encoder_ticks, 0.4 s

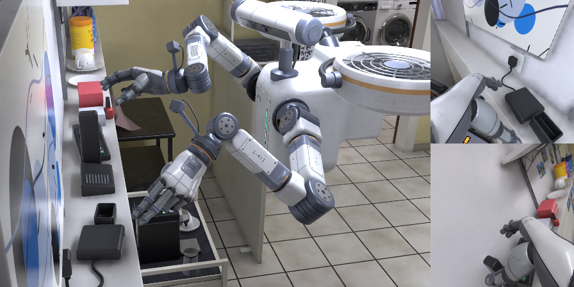R joints 132 -9 -107 83 -118 102 -3, 525 68 202, 91 19 -38, 26 -96 14, 82, tips 15 -2 125, 23 95 125, 6 96 125, -10 40 66, -21 39 60. L joints 31 70 4 111 42 -89 92, 486 434 92, 65 -18 -74, -33 -94 -6, 96, tips 15 12 123, 23 -106 124, 6 -106 125, -10 -40 66, -21 -39 60. Torso joints 913. Camera 581 1404 684, -21 -88 -43, -97 23 2
3555,1943,829,2996,709,3203,2017,82,15,-2,125,23,95,125,6,96,125,-10,40,66,-21,39,60,2402,2840,2096,3312,2524,1031,3097,96,15,12,123,23,-106,124,6,-106,125,-10,-40,66,-21,-39,60,913

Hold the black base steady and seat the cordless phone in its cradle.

3413,1858,849,2796,561,3263,2079,82,15,-1,125,24,95,126,6,95,125,-10,40,66,-21,39,60,2503,2745,1961,3219,2374,1055,3203,96,15,12,123,23,-106,124,6,-106,125,-10,-40,66,-21,-39,60,913
